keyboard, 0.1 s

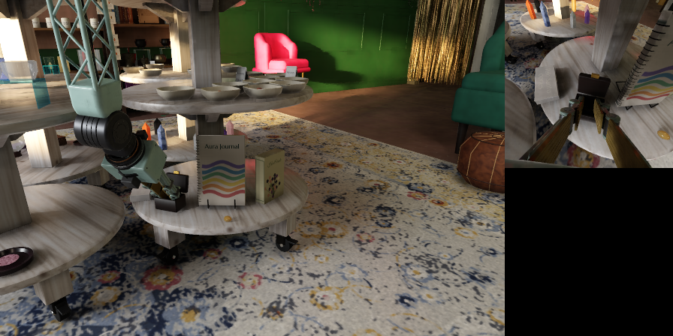R -253 422 920, 18 74 65, 96 0 -27, 27. Base. Camera 646, 0 35 94, 100 1 0

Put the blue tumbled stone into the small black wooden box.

> z10
